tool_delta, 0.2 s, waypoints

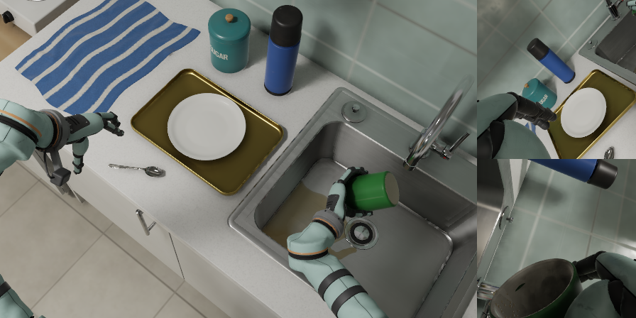R 283 957 429, 89 37 28, -15 -33 93, 71, tips 13 -3 104, 18 82 106, 4 81 106. L -235 762 422, 0 100 0, -61 0 -79, 81, tips 13 10 103, 18 -89 104, 3 -90 105. Camera 1088, 1 88 47, 100 -2 0

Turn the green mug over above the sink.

R502501496495485493485t501543494i500479502m499480497 L500500500
